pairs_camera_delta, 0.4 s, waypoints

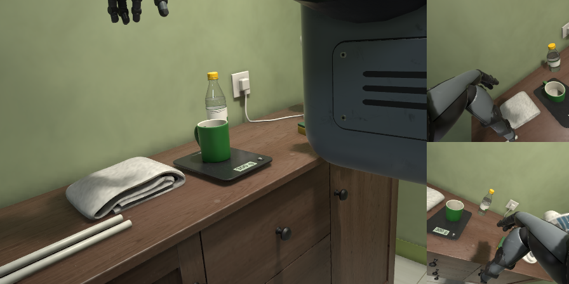R 265 -197 840, -5 96 28, -48 -27 84, 96, tips 17 -13 122, 29 106 123, 6 107 125, -18 107 121. L -129 -246 692, 11 95 30, 66 16 -73, 96, tips 17 13 122, 29 -106 123, 6 -107 125, -18 -107 121. Camera 342, -11 -95 -30

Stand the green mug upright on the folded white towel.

R: position x=-104 y=+38 z=+28 rotation rx=-0.4 ry=+15.3 rz=+19.9 thumb thumb_x=+0 thumb_y=+0 thumb_z=+0 index index_x=+0 index_y=+0 index_z=+0 middle middle_x=+0 middle_y=+0 middle_z=+0 ring ring_x=+0 ring_y=+0 ring_z=+0 | L: position x=+0 y=+0 z=-1
